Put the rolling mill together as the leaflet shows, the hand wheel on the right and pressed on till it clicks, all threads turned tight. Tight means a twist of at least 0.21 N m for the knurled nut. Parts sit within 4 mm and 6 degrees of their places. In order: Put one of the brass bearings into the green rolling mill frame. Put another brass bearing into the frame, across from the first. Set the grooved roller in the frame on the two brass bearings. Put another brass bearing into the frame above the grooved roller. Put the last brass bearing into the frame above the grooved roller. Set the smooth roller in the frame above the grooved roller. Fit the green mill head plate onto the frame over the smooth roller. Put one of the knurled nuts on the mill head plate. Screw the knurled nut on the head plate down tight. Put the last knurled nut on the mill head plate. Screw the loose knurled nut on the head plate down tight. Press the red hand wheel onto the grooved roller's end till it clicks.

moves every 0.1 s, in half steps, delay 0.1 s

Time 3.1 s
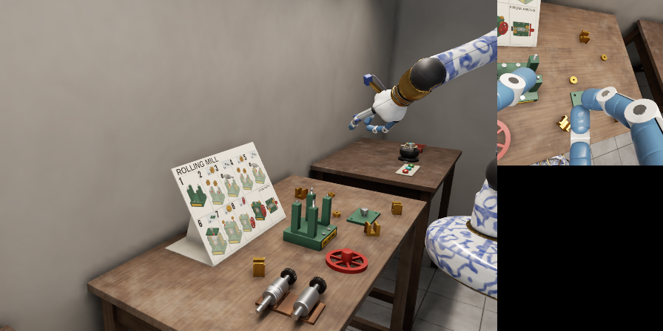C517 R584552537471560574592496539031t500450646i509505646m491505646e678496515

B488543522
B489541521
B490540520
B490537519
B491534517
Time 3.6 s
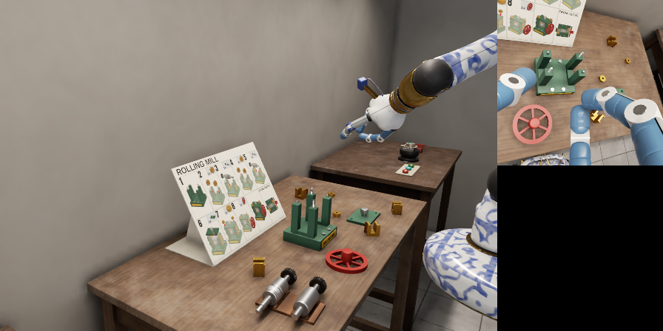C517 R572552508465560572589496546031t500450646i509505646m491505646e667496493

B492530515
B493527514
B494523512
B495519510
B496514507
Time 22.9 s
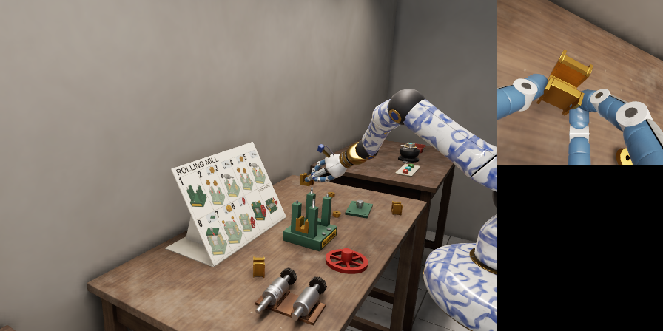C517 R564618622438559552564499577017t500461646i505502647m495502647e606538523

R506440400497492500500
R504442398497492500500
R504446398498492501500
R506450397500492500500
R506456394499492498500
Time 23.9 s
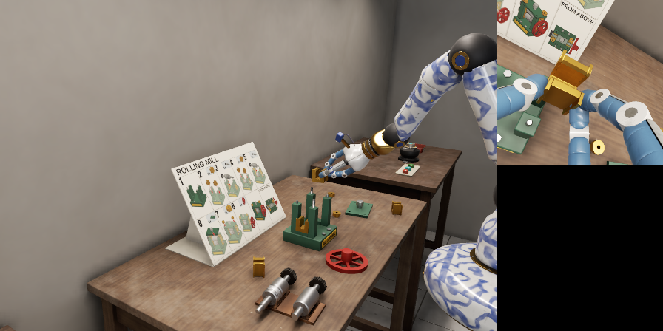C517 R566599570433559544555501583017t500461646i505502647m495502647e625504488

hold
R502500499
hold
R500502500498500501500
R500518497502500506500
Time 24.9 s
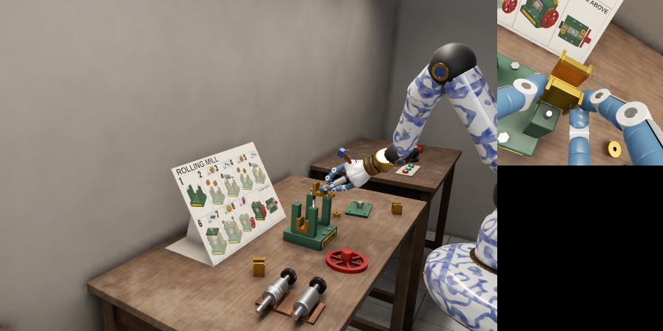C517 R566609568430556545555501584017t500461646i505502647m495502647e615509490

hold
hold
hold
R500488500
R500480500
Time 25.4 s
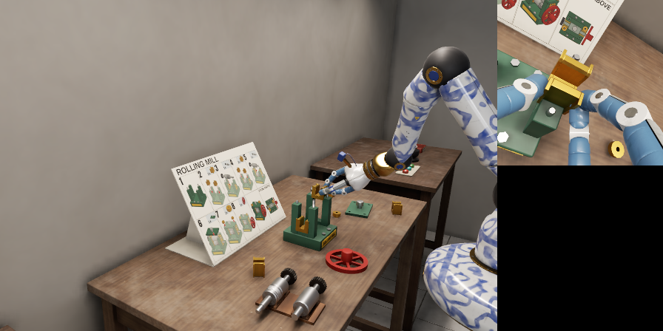C517 R566611567430555545555501584017t500461646i505502647m495502647e613511491

R502482499
hold
hold
hold
R500502500500502500500
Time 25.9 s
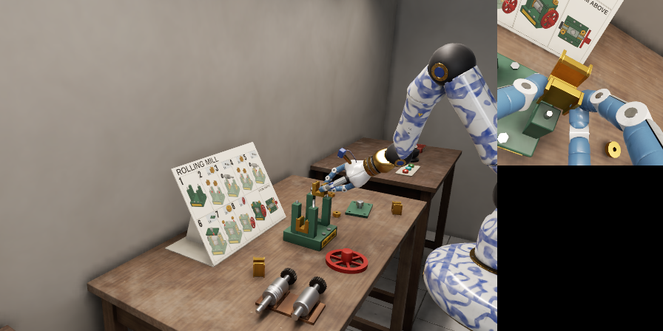C517 R566609567430555545555501584017t500461646i505502647m495502647e615509490

R499508498
R499510498
R500508500
R500504500
hold
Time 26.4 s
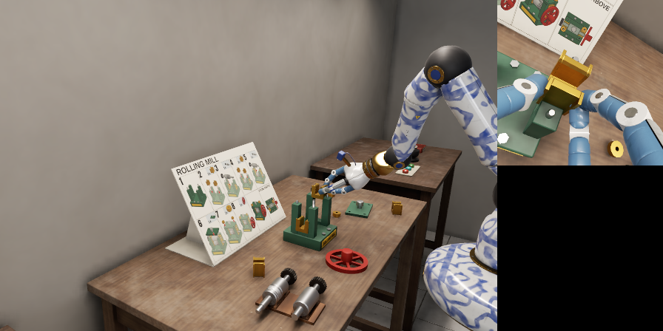C517 R566611567431555546555500583017t500461646i505502647m495502647e613510491

hold
R502522499
R503544500
R501556502
R503556500
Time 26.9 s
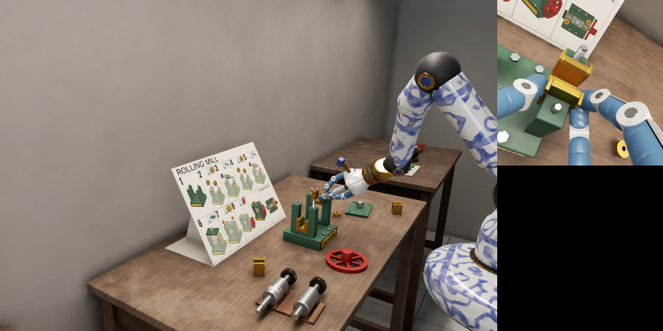C517 R566617568430555546555500583017t500461646i505502647m495502647e609514493

R503554500502500499500
R502548499
R502538499
R503526500
R503512500
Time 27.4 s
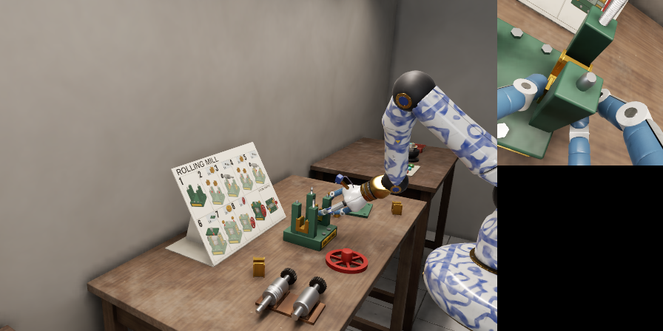C517 R566630568431556546555499584017t500461646i505502647m495502647e599525498

R503504500
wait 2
Rt500479500i502503499m496503500
Rt500476500i505505500m494504500
Rt500477500
R499500498t500486498i503503500
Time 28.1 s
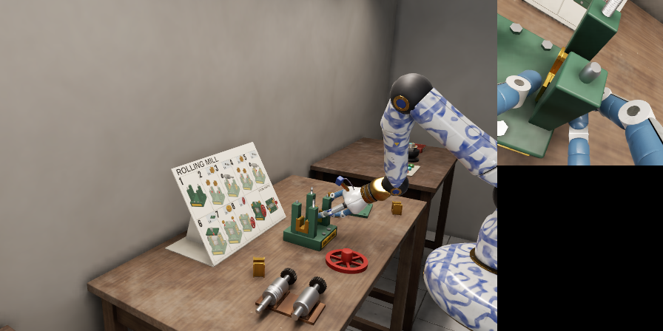C517 R567631568431555546555500583029t500448647i507503646m493502647e598526499

Rt500501500
Rt500506500
Rt500508501
hold
hold
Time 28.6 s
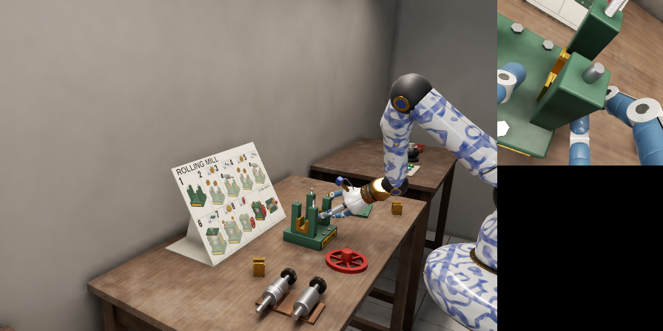C517 R566631567431556546555500583038t500442646i510506646m490505647e598526499

R503468503
R502434506
R503408503
R497398497498498501500
R485400476494490508500
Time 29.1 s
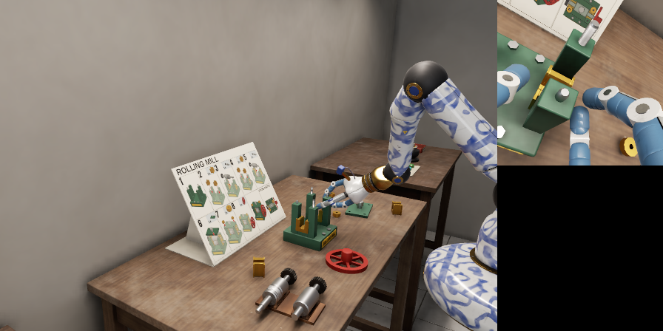C517 R567619568431555546555500583037t500444647i510506646m490505647e606517495

R475412453489478514500
R464432434485468513500
R457448422482460510500
R450468414483452501500
R449484410485444494500
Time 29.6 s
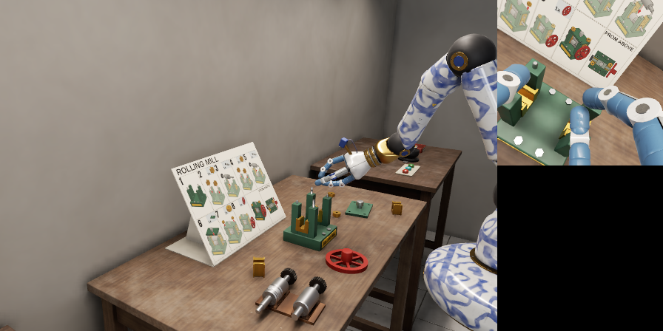C517 R559598555419552525536513592037t500444647i510506646m490506647e625504488

R448498408490440485500
R448510408494436477500
R446518409500434472500e449522495
R448524411507434468500e440528487
R448528411513434466500
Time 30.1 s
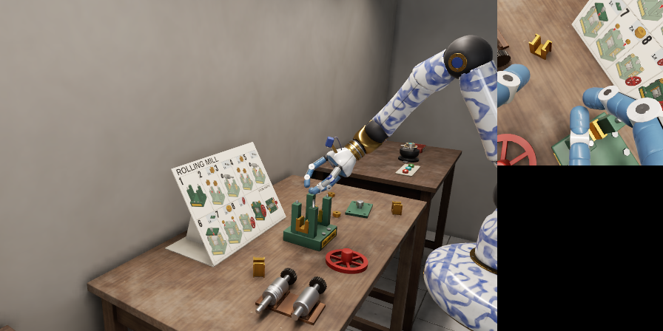C517 R546598530427565479487518598037t500444647i510506646m490506647e621506488

R448530411519436464500
R446534409528436464500
R447536407533438468500
R450538407535442474500
R450540407538448477500e445546426
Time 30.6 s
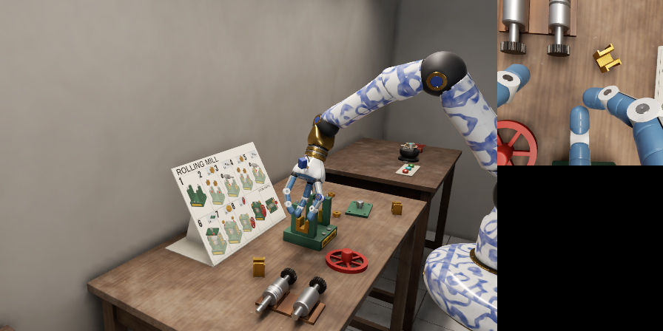C517 R533607506472589465438511578037t500444647i510506646m490506647e604514479

R451544408537452482500e450548420
R451548408535456486500
R455552413532462492500
R458556418529468494500
R471554439520476496500
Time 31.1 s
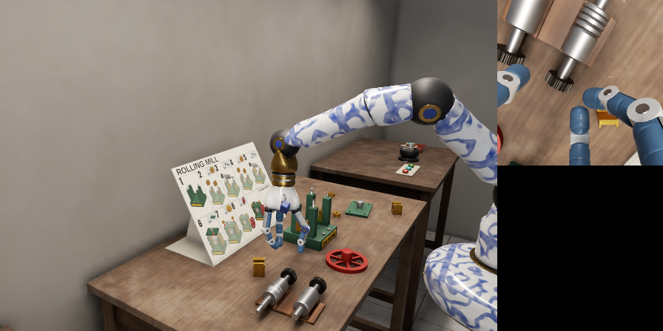C517 R520620482498599490412503547037t500444647i510506646m490506647e592527460

R482548463512486498500
R491528486
R498508494501498502500
R502500499
hold
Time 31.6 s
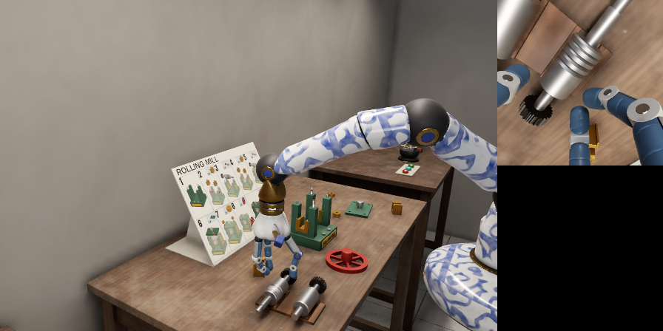C517 R515629473500600500407500536037t500444647i510506646m490506647e587535453

R498502501
R494518502
R490536503
R490548503
R493548504498500501500
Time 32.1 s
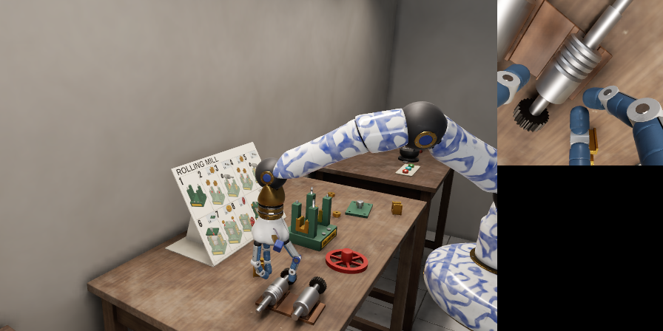C517 R514633474500600500407500536037t500444647i510506646m490506647e586538453

R498540501
R503530500
R503514500
hold
hold
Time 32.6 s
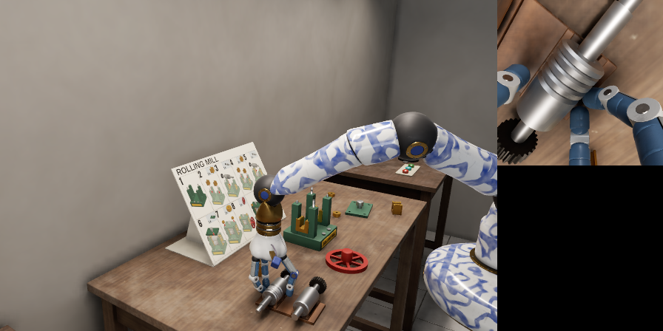C517 R514642474500600500407500536037t500444647i510506646m490506647e583542454

hold
R499502498t500506500i496498500m506497499
R500504497
Ri496498500
Rt500499500i496498500m504498500
R503500500t500507500i492495495m509495495
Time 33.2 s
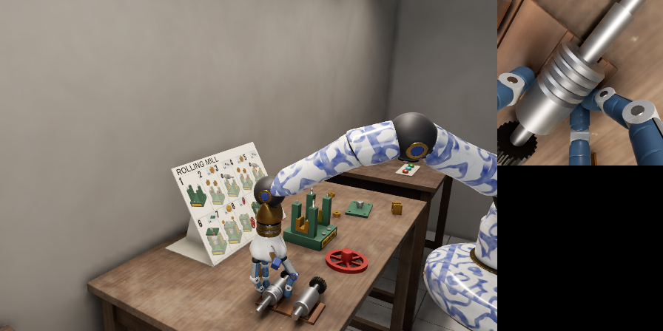C517 R514643474500600500407500536029t500448647i508504647m494503647e583543454

Rt500518497i480489485m520489485
Rt500530493i470484474m530484473
Rt500529493i470483474m530484473
Rt500528493i470483474m530483473
Rt500528493
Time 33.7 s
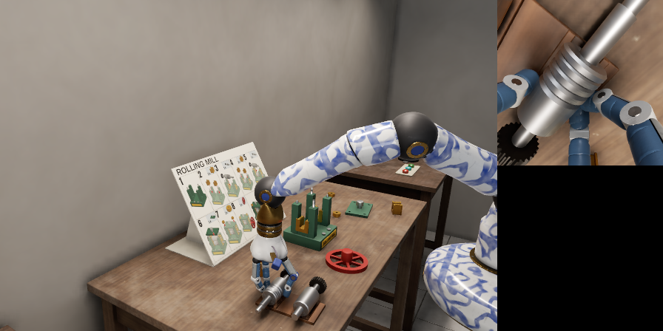C517 R514643474499600500407500536023t500453646i505503646m496502646e583542454

R500494500
R500474500e506492495
R503448503500504500500
R512420518503524503500
R523400541504548505500
R531400557502570509500
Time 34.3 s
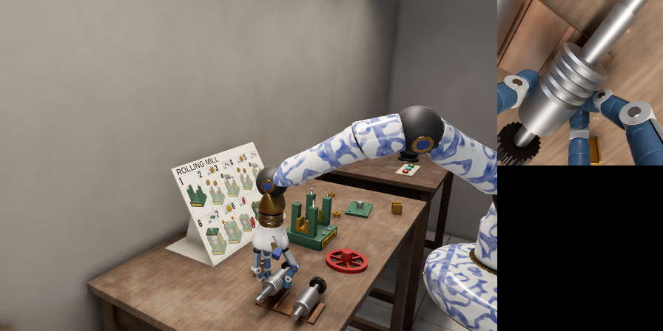C517 R515635475498600501409498542022t500453646i505503646m496502646e586537452

R537410568502584512500
R544422575501594514500e542454489
R546430581500600516500
R547440583497602518500
R547448586494602521500
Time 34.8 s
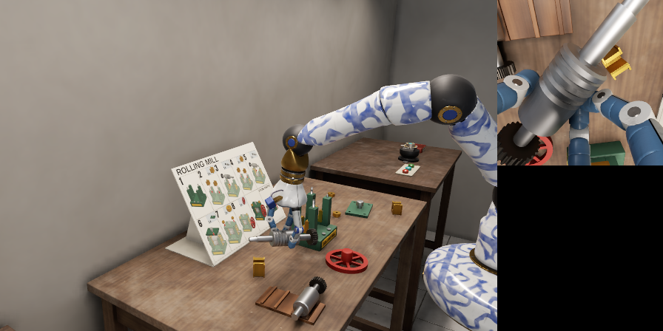C517 R525613493487599507466489594022t500453646i505503646m496501646e599523451

R548456584491602523500
R548462584489604524500e519484495
R548466584486602527500e512490495
R548470587484600528500
R552474592481600531500
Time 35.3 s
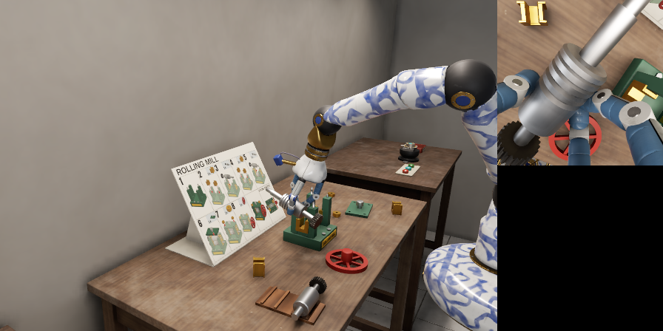C517 R537603516475596516558502581022t500453646i505503646m495501646e606516450

R553478593478598533500
R554484595477594535500
R554494598477588535500
R553510596475580533500e484502550
R551526588478570531500
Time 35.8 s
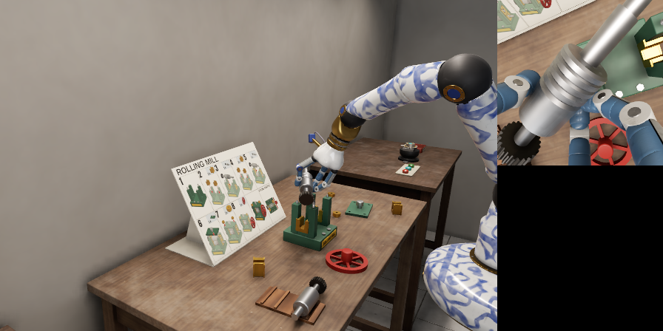C517 R550600542464590524593536504022t500454646i505504646m495502646e606514458

R536538563485548523500
R522540536490526513500
R511526514497510505500
hold
R502494496501500502500
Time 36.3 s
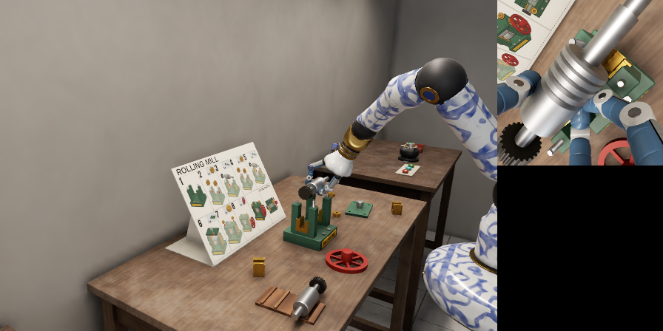C517 R559609557459587528580549464022t500454646i505504646m496503647e601517469

hold
R499496496
R489504483500498503500
R480514470497498505500
R486530473
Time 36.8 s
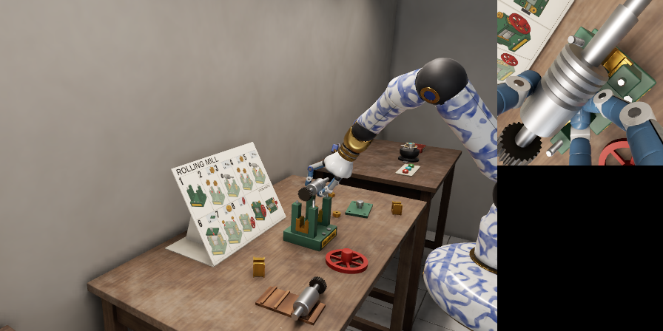C517 R558610555459587528579549464022t500454646i505504646m496503647e601517468

R495546488e482518507
R502552499e475524513
R502548499
R503538497
R504528499
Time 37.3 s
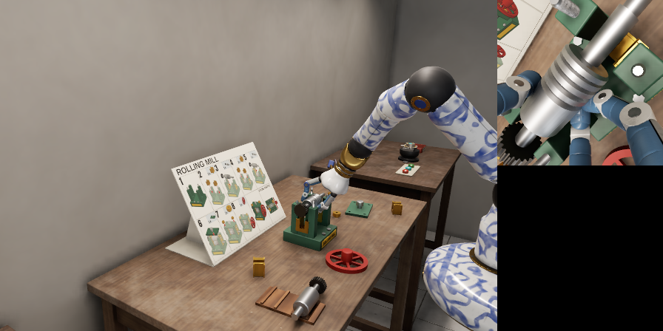C517 R555623552458587526579550464022t500454646i505504646m496503647e596521470

R504512499
hold
R502492499
hold
R500494500
